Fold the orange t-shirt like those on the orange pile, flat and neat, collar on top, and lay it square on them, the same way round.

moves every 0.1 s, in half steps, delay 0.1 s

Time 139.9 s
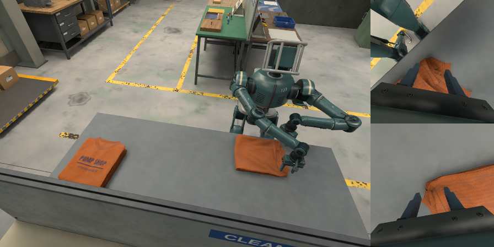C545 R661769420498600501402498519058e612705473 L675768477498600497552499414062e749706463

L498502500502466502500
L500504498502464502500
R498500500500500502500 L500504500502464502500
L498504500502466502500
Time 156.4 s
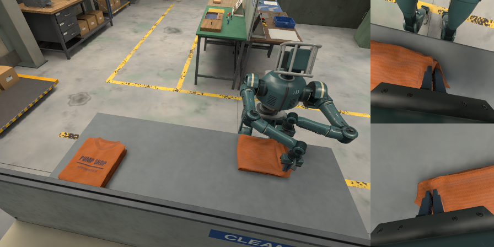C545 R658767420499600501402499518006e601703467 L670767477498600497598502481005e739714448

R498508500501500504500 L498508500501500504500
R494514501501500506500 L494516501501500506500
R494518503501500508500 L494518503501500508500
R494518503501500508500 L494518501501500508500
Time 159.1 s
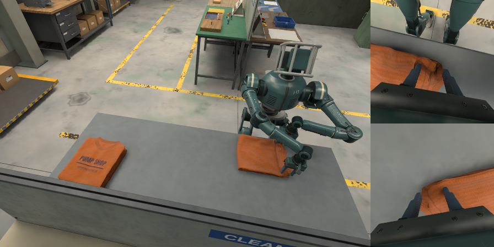C545 R662772418489599503403488519054e615706466 L675773478488599502598512481054e753717453

R499492496 L500492500
R497490496 L498490502
R498488498 L496488503
R498490498
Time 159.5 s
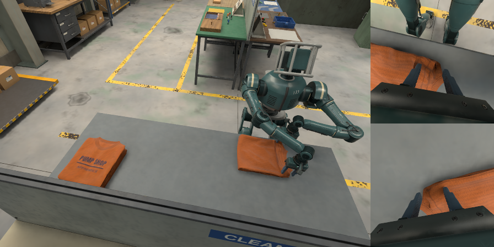C545 R662771417488599503403488519054e616704466 L676771478488599502598512481054e752716452

L500498500
hold
hold
R502508502500498502496 L498508502502500502504
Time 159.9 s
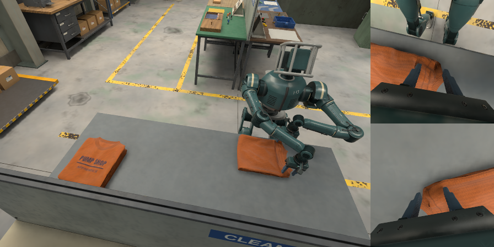C545 R662770417488599503403488519054e615704466 L676770478488599502598512481054e752716452

R506516501 L497514507
R506518499498500502500 L499516506500500502500
R504516499498500502500 L499516504501500504500
R502514500 L500516502
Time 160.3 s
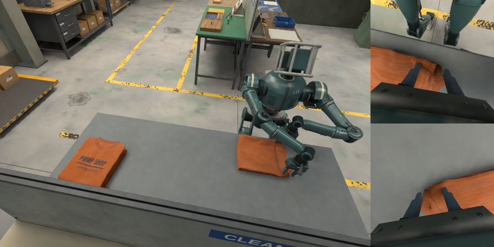C545 R663773417487599502403486519050e618706467 L675773480486599503597514481058e753719453

R500514500 L500514500
R498514500 L498512500
R500510500 L498510500
R500506500 L500506500
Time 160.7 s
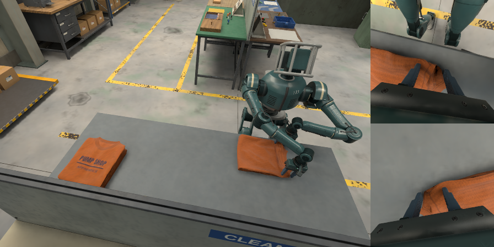C545 R663776417486599502403486519050e618707467 L675776480486599503597514482058e754720454

R500502500
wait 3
R500502500 L500502500
R500506500 L500504500
R500508500 L500506500
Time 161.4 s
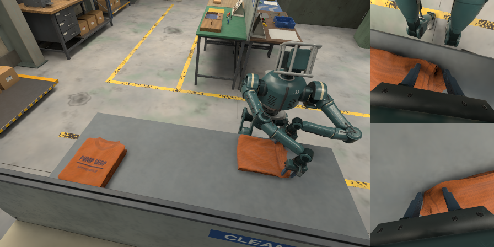C545 R663777417486599502403486519050e619708467 L675777480486599503597514482058e754721454

R498508500 L500508500
R498508500 L498508500
R498508500 L498506500
R498508500 L500506500
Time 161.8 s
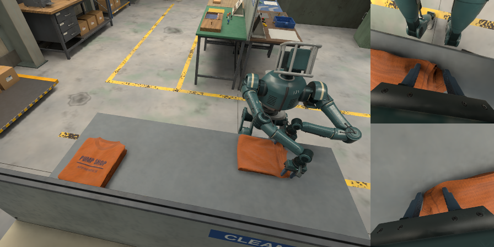C545 R663778417486599502403486519050e619708467 L675778480486599503597514481058e753721454

L500506500
hold
R498510500
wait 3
R498510500500500500490 L500506500500500500490
R498508500500500500490 L500506500500500500490
